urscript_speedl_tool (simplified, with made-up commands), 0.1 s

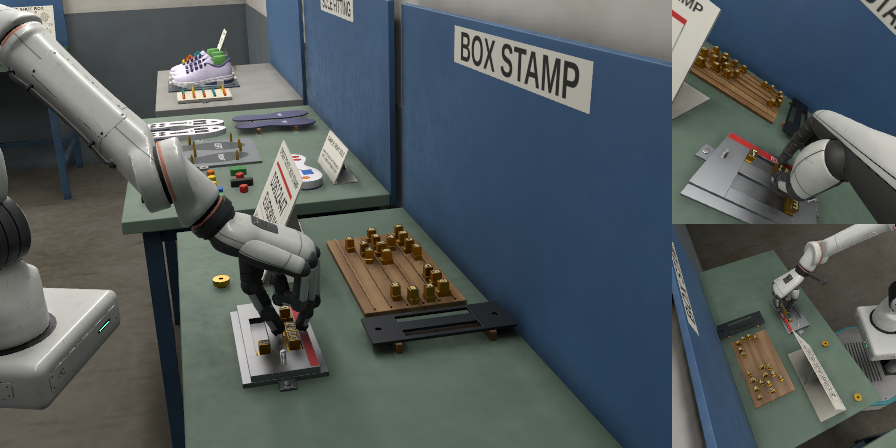R -91 522 988, 7 100 3, 99 -7 15, 3, tips 23 50 177, 23 85 179, 9 63 94, -14 59 84, -31 58 76. Base. Camera 563, -1 35 94, 100 4 0

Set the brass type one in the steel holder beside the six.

speedl(in_tool([0.009, 0.012, -0.050, 0.00, 0.00, 0.00]), a=5)
rq_move(241)
set_thumb([0.000, -0.014, 0.000])
set_index([0.001, 0.023, -0.009])
set_middle([0.000, 0.000, 0.000])
set_ring([0.000, 0.000, 0.000])
set_little([0.000, 0.000, 0.000])
set_base([0.000, 0.000, 0.00])
